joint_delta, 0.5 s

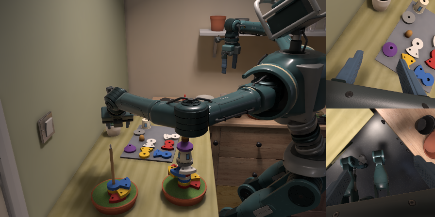R joints 123 54 -98 118 -64 98 -115, 361 -208 298, 0 0 -100, 0 -100 0, 110. L joints 90 76 -94 86 -63 54 -44, 539 405 174, 47 -45 -76, -69 -73 0, 59. Torso joints 322. Base. Camera -192 1098 649, 55 -74 -38, -81 -59 -1

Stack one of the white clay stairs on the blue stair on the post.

L458412461597350386701500
